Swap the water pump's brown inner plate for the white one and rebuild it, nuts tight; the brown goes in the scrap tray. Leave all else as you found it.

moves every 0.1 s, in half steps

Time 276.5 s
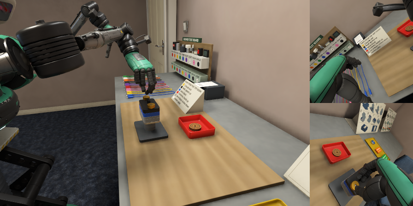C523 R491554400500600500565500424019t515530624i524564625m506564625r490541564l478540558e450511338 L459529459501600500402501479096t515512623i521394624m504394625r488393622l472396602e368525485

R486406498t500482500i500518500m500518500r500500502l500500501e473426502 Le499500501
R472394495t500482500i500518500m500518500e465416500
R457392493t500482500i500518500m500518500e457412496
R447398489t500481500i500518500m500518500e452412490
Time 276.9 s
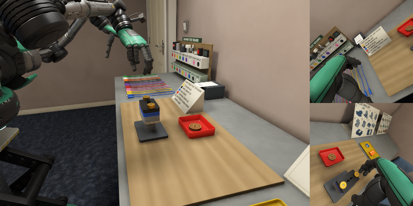C523 R486533399500600500565500424063t515508624i524586625m506586625r490540566l478540559e443494338 L459529459501600500402501479096t515512623i521394624m504394625r488393622l472396602e368525485

R440404488t501482500i500517500m500518500e447418486
R446422487501500501500t501485499i500512499m500514500l501499500e452434487
R459440491i500507499e459450491
R474466495t500497499e473472497
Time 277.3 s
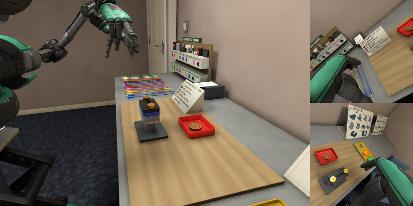C523 R476518397500600501564500424096t515489623i524603625m506604626r490540566l479539559e433480335 L458529459501600500402501479096t515512623i521394624m504394625r488393622l472396602e368525485

hold
hold
hold
hold
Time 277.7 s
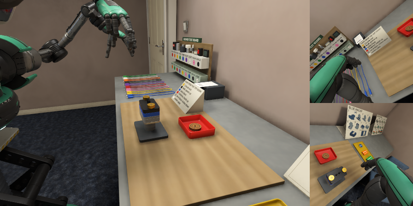C523 R474515397500600500565500424096t515488623i524606624m506606626r490540566l479539559e432478335 L458529459501600500402500479096t515512623i521394624m504394625r488393622l472396602e368525485

hold
hold
hold
hold
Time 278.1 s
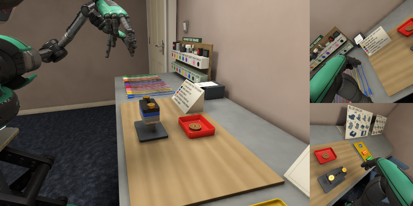C523 R474515397500600500565500424096t515488623i524606624m506606626r490540566l479539559e432478335 L458529459501600500402501479096t515512623i521394624m504394625r488393622l472396602e368525485

hold
hold
hold
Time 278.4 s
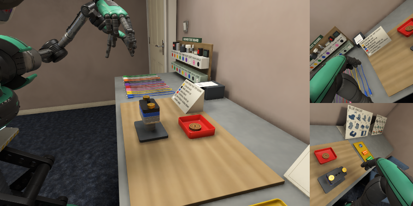C523 R474515397500600500564500424096t515488623i524606624m506606626r490540566l479539559e432478335 L458529459501600500402501479096t515512623i521394624m504394625r488393622l472396602e368525485

hold
hold
hold
hold
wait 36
done
